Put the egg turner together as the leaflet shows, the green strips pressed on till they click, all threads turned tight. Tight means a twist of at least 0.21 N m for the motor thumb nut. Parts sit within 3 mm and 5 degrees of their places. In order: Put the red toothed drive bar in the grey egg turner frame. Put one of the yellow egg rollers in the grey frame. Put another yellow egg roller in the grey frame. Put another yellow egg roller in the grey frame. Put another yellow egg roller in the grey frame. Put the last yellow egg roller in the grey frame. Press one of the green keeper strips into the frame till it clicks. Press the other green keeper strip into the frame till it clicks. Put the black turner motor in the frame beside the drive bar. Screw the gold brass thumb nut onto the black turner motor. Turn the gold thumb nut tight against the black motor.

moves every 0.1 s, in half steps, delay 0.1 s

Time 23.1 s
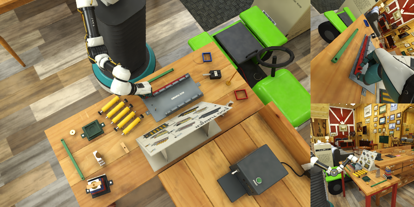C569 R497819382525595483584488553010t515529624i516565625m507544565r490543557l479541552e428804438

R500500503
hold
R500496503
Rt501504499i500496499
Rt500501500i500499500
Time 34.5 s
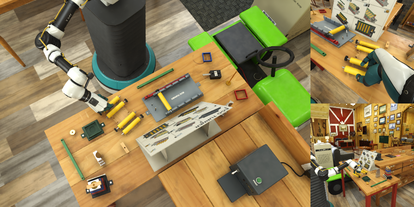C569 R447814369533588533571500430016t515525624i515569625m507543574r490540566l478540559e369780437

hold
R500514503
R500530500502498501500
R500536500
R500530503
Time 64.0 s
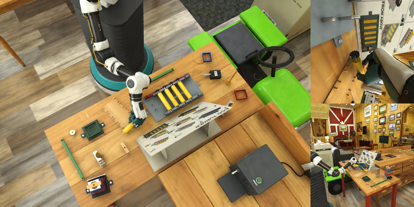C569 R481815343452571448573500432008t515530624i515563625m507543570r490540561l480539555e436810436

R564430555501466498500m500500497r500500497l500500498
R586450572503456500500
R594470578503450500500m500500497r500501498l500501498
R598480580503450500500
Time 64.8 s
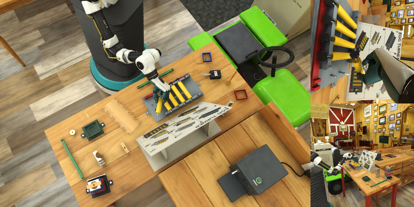C569 R520803372494572431600500492008t515530624i515563625m507544563r490541557l479540552e454813449

R600502577500450500500
R599502579498448499500i502486496m500501500r499502499l500501500
R597504577498448499500
R595506573498450499500
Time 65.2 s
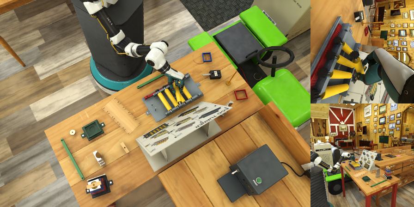C569 R542804388520571433596501529009t515530624i515563625m507545563r490543556l478542551e464812457

R582516564498456499500
R566526553501464498500
R537532531501480498500
R517530514501490498500
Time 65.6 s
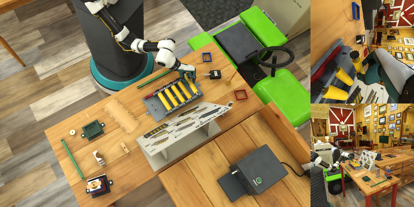C569 R557811399537571440585500552009t515530624i515563625m507545563r490543556l478542551e470810461

R503520507
hold
hold
hold
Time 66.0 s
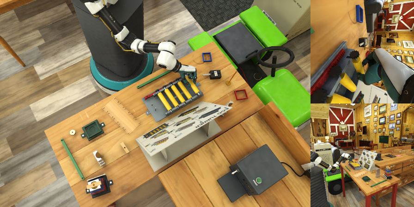C569 R558813399538571440585500553009t515530624i515563625m507545563r490543556l478542551e469811461

R498508499
R497518498497498500500
R497524500
R498520503
R499512504
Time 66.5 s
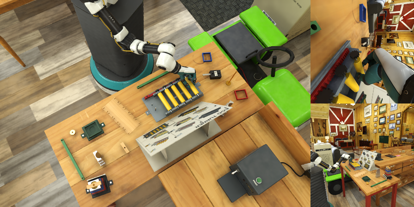C569 R557818399538570440584501554009t515530624i515563625m507545563r490543556l478542551e467813462

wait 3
Rt501507498i501493498
Rt501500500i500499500
Rt500498500i500502500
R499496502t500496500i500504500
hold
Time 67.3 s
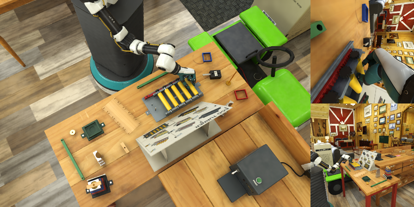C569 R557818399538570440584500554013t515528624i515565626m507545563r490543556l478542551e467813462

hold
Ri500502500m500499504r500499502l500500502
Ri500501500m500498507r500498506l501498505
R500486503m499499507
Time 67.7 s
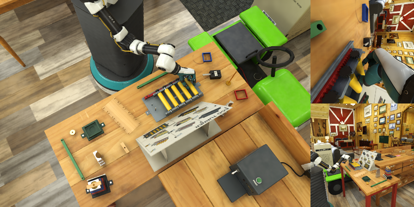C569 R557818399538570440584501554015t515526624i515568625m507544565r490542557l478542552e467813462

R500468503m499500506r500499503l500499502
R494454505506508502500m499500504r500500502l500500502
R482448509516520509500m500500502r500500502l500500502
R471452514527534514500m500500502
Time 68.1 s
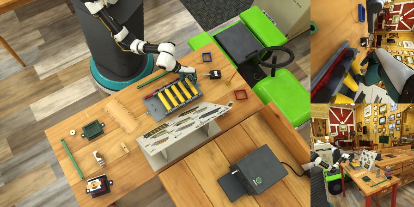C569 R555811399532574442587500548015t515526624i515569626m506543572r490541563l478540557e470811461

R463462515536542515500r500500502l500500502
R457474516541548514500r500500502
R454480514542550512500
R452486513543550508500r500500502l501499501
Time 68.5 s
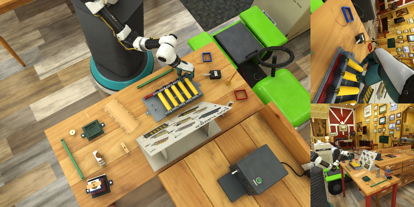C569 R546806403507591459599500517015t515526624i515569626m506543574r490541565l478540559e474807460

R450488512544550504500m500500501
R449492511543550498500
R446498511542550495500
R443502512542550493500
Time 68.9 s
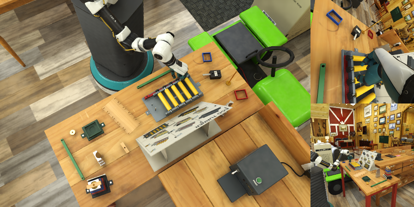C569 R536805405498599485599500485015t515526624i515569626m506543574r490541566l479539560e469808456

R445504513541550487500
R445508516539552483500
R447512517535552481500
R449514518533552477500
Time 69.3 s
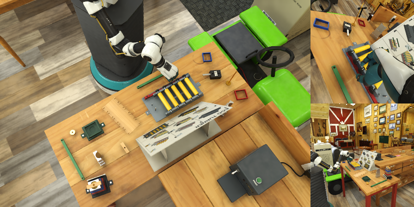C569 R523808409511598516584499446015t515526624i515569626m506543574r490541566l479539560e453815451

R447518519532554476500
R452522520527550475500
R457528519522544476500
R470530515515532481500
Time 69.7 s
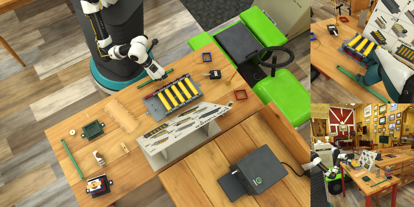C569 R514813413536590526559500419015t515526624i515569626m506543574r490541566l479539560e430823453

R484530509508518489500
R494522505
R499510504
hold
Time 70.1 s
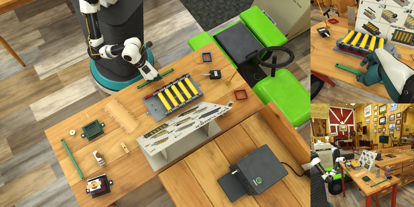C569 R512818414543587526552500415015t515526624i515569626m506543574r490541566l479539560e423825456

hold
hold
R499508502500502500500
R498522499
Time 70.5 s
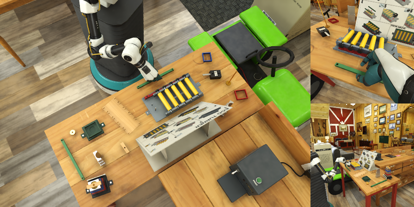C569 R512819414543587526552500414015t515526624i515569626m506543574r490541566l479539560e423825457

R499528502
R499522502
R500510503
hold
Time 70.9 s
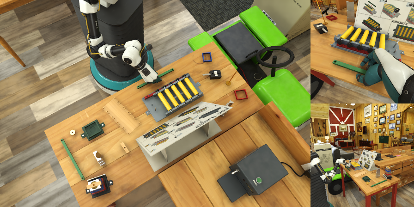C569 R512824414543587526552500414015t515526624i515569626m506543574r490541566l479539560e421826459

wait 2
Rt500504501i500495500
hold
Rt500504500i500494500
R499498502t500506500i500494500
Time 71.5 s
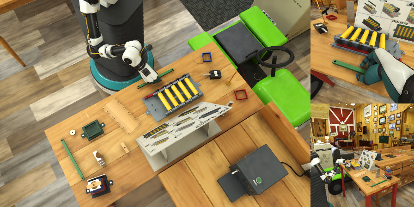C569 R512824414543587526552500414010t515529625i515564626m506543574r490541566l479539560e421826459

Rt500506500i501494500
Rt500505500i501494500
Rt500506500i501494500
Rt500503499i500497499
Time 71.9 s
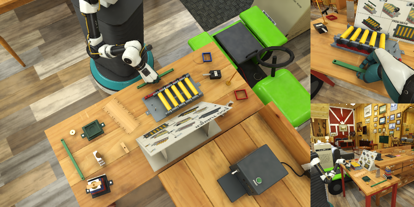C569 R512824414543587526552500414003t516533625i516559626m506543574r490541566l479539560e421826459

Rt500508497i501493497m500500499r500500499l500500499
Rt501513495i502488495m500500497r500500497l500500497
Rt500512496i501490496l501500497
Rt500507498i501494498m500500497r500500497
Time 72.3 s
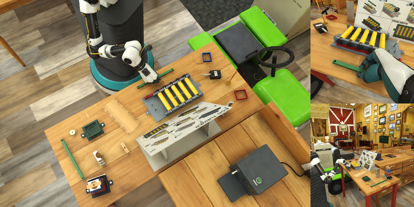C569 R512824414543587526552500414001t516535624i516558625m506543572r490541564l479539557e421826459

R500486503m500500497r500500497l501501498
R500468503m500500497l500500498
R508444499498502499500i501493498m500500497r500500497l500500498
R520424489499506502500m500500497l500500498
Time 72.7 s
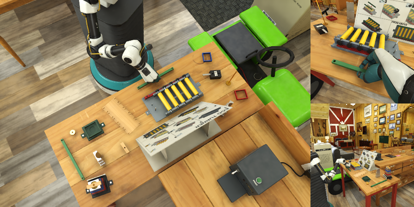C569 R513818413543587525551500414001t515535624i516558625m506544569r490540561l479539555e424825457

R542420475498506503500
R571428461498502503500i501492498m500500497r500501498l500501499
R587452456497496505500i501493498m500501498l500501499
R586476460495492507500i501492497
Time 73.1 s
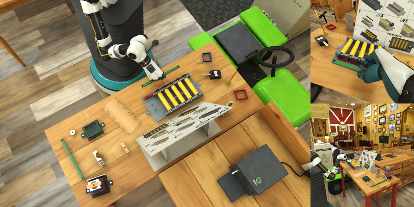C569 R526805406541588524550500413001t515535624i516558626m506544566r490541559l478540553e448818452

R564500471495492507500t500509498i501491497m500501499r500501499l500501499
R535518485t501510497i502490496m500500498r500501498l500501499
R512522496t501512496i502489496m500500498l500501499
Rt501510497i501490497r500501498
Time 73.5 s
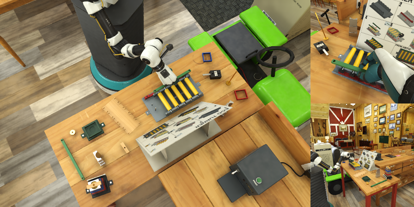C569 R535807401537590524553501415002t515535624i516558625m506545564r490542557l478541552e457814453

Rt501506498i500494498r500501499
Rm500500501r500501500
Ri501493498r500500501l501499501
R499504502500502500500t501507498
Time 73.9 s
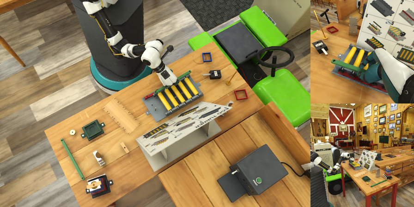C569 R535808401538590524553500415002t515534624i516558625m506545564r490543556l478542552e457815453

R497514500500504500500
R496522502500506500500
R498524503
R499516502
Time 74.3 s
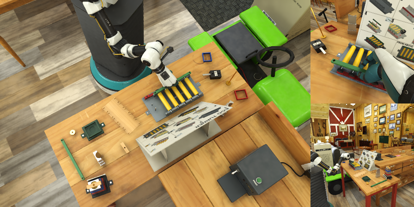C569 R535812401538589523550500414002t515534624i516558626m507545564r490543557l479541552e456817455

R499506502
hold
R499498504
hold
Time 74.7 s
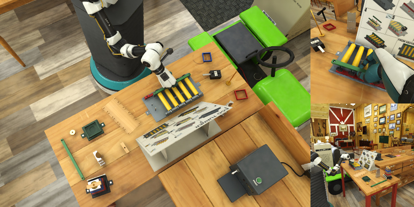C569 R535814401538590523550500414002t515534624i516558626m507545564r490543557l479541552e455817456

Rm500500501r500500501
Rt500503499i500497499
Rt500499500i500501500m500500499r500500499
Rt500497500i500502500m500500499r500500499
Rt500496500i499504500
Rt500496500
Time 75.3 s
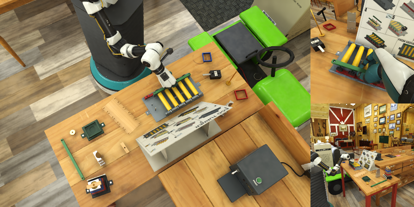C569 R535814401538590523550500414005t515532624i516560626m507545564r490542557l479541552e455817456

Rt500498500i499504500m500500501r500500501l500500501
Rm500500502r500499504
Rm500499507l501498503
R499492502r500499504l501497503
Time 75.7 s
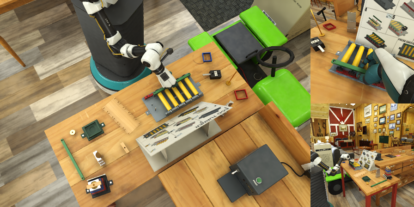C569 R535814401538590523550500414010t515530624i515564626m507544566r490541560l479540554e455817456

R499486502m500501504r499501503l501498503
R500480503m500500502r499500503l500500502
R500480503m499500502l500500502
R500484503m499500502
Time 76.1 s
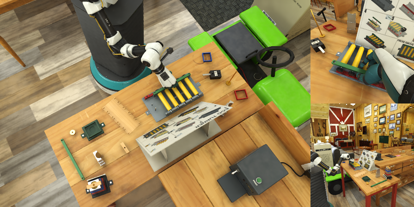C569 R535811401538590523550500414009t515530624i515564626m507544571r490541564l479539557e456816455

R499490502m500500502r500500501l500500502
Rm500500502r500499501
hold
Rt500501500i500498500r500499501l500501501
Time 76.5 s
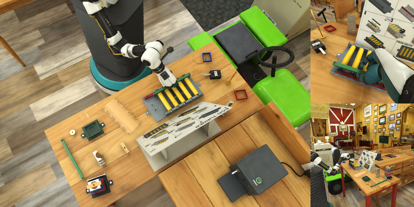C569 R535810401538590523550500414009t515530624i515564626m506544574r490540565l478539559e456816455

R496496499t500505500i501494500
R489496495i501494500
R482496490t500504500i501494500
R480496491t500504500i501494500
R485500494t500504500i501494500
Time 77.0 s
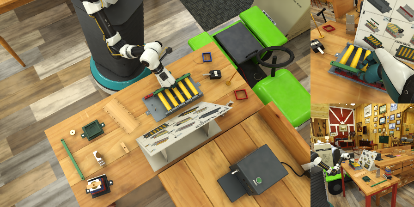C569 R532810399538590523550500414001t515534624i516558626m506544574r490540566l478539560e453816452

R494504498t500504500i501494499
R499508502t500504500
R500512503t500504500
R498516503t500504500
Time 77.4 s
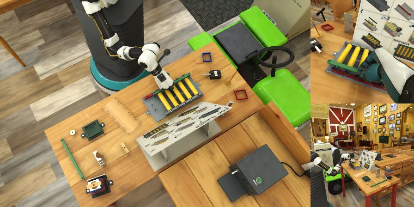C569 R531812398539589522550500414000t516539625i517552625m506544574r490540566l478539560e451817452

R498522503t499503499i500498499
R500528503t499508497i501491497m500500498r500500498l501500498
R500534503t500513495i502485495m500500497r500500497
R500536503t500514495m500500497l501500497
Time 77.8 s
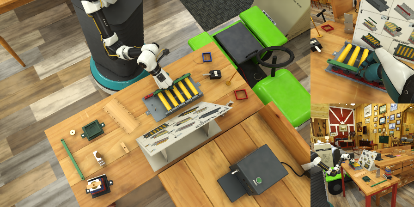C569 R531812398540589522550498414000t517540624i517552625m506544573r490540565l479539559e450817452

Ri502486494m500500497r500500497
Ri502486494m500500497r500500497l501500497
Rm500500497
Rm500500497r500500498l500500498
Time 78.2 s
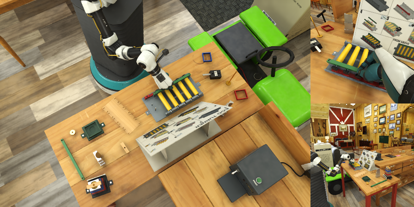C569 R530812398540589522550498414000t518541624i517551625m506544569r490540561l479539555e450817452

R503526502t499510496i502489495m500500499
R503514502t498501498i500499498m500500503r500500502l500500502
R503504502t498491500i499510500m500500506r500500504l500500503
R503492502t497489501i498513501m500500506l500500503
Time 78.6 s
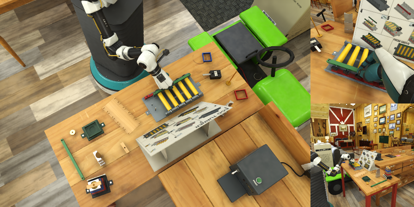C569 R531812398539589523550500414000t518540623i517552624m506544570r490540562l479539556e450817452

R500474503t497488501i498515501m500499503l500500503
R498454503t498490501i499508500m500500502r500500502
R478452487499508502500t500497500i500502500r500500502
R448466459499520502500t500501500
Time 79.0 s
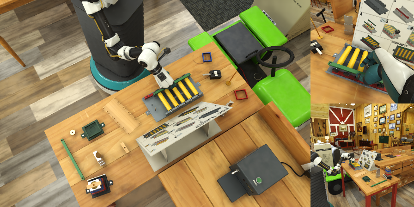C569 R529806397539590522549500413012t515527624i515565625m506544574r490540565l478539559e452814449

R422484436499530502500t500502500i500499500
R407496423499534502500
R402502420498536503500
R402506420499536504500
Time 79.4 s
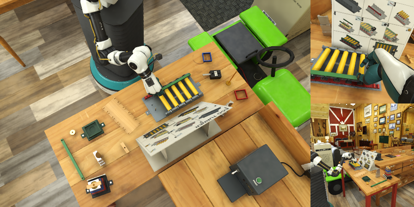C569 R509805378541591510523500403010t515529624i515564625m506544574r490540566l478539559e434812438

R403506423500536503500
R401504421499538502500
R401504421499538502500
R399504420499538502500
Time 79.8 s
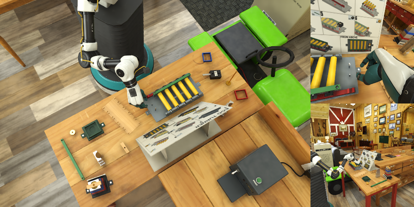C569 R490807363541591500499501400010t515529624i515564625m506544574r490540566l478539559e412803429

R400502423499538502500
R398502422500540500500
R400502423498540499500
R399502425498538499500
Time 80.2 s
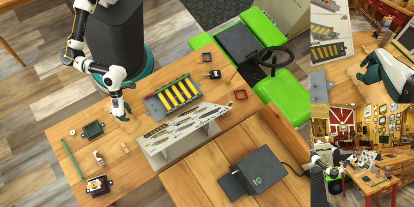C569 R469808345540591489471501404010t515529624i515564625m506544574r490540566l478539559e396789424

R395500427498538499500
R395500430498536499500
R393500430497534498500
R391502432497534498500
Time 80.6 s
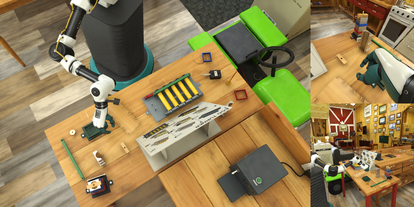C569 R447809328537590478447501415010t515529624i515564625m506544574r490540566l478539559e388776421

R389500435497532498500
R390502438495532497500
R389502440495530497500
R387506441495530497500
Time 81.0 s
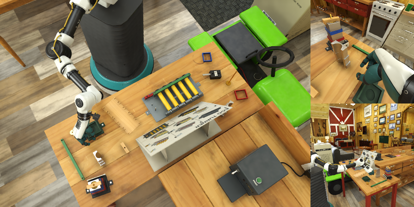C569 R420810311533588466427501431010t515529624i515564625m506544574r490540566l478539559e389775420

R397512448495526497500
R412520456494522498500
R436526470496518499500
R468532487
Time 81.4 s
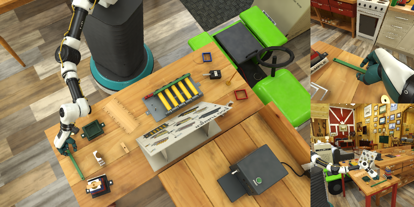C569 R403815301529587460418501443010t515529624i515564625m506544574r490540566l478539559e401780418

R490524500499504502500
R499510504
hold
hold
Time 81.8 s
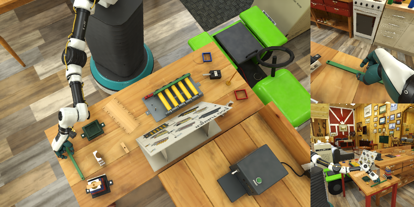C569 R402818300528587459417500444010t515529624i515564625m506544574r490540566l478539559e405781417

R500496507
R499504509
R498516510498500499500
R498524510
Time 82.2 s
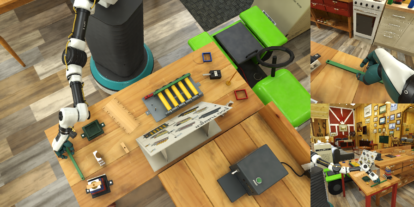C569 R402821301528587459417500444010t515529624i515564625m506544574r490540566l478539559e405782417

R499524509
R500516507
R501506508
hold
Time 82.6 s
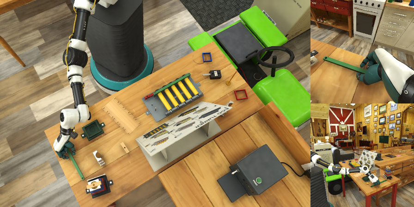C569 R402824301528586459417500444009t515530624i515564625m506544574r490540566l478539559e405783418

hold
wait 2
Rt499504500i500496500
hold
Ri500496500
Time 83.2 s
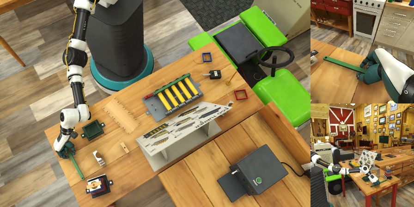C569 R402824301529586459417500444006t516532624i515562625m506544574r490540566l478539559e405783418

Rt499505500i500495500
hold
Rt499505500i501495500
Rt500504499i501496499m500500499
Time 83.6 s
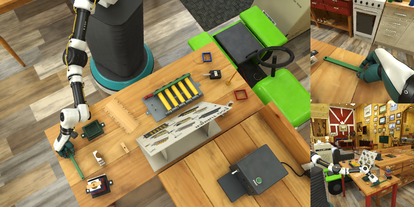C569 R402824301529586459417500444003t516534625i516559626m506544574r490540566l478539559e405783418

Rt500509497i502491497m500500497r500501498l501500498
Rt500515494i502486494r500500497
Rm500500497l501500497
R499492504t500516495i502486495m500500497r500500497
R499476504m500500497r500500497l501500498
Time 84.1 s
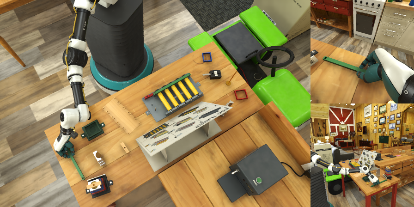C569 R402824301528587459417500444001t516535624i516557625m506544571r490540563l479539556e406783418

R501452506t501511497i502490497m500500497l500500498
R506420512t501507498i501493498m500500497r500500497l500500498
R515400517498502499500m500500497l500500498
R532388524t501508498i501492498m500500497r500501498l500501498
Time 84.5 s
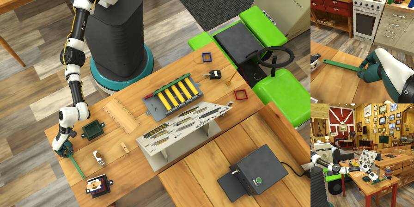C569 R403813302528586458417500444001t515535624i516558626m506544567r490540560l479539554e399779418

R549390534498502499500t501509497i502490497m500500497
R567400544497504498500t501511497i502489496r500501498l500501499
R581412552497504498500t502513496i502488495m500501498r500501498l500501499
R590430556498500496500t502514496i502486495
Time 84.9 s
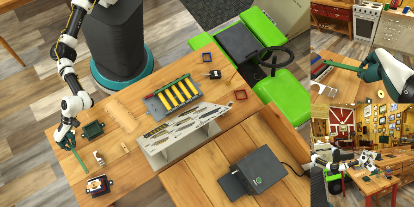C569 R417790310527585455415499447001t515535624i516558626m506545564r490541557l478541552e393772418

R598446559500492497500t502515495i502485495r499501499l500501499
R603462562498484499500m500500499r499501499l500501499
R606474564498474499500
R606488564501466498500r500501499
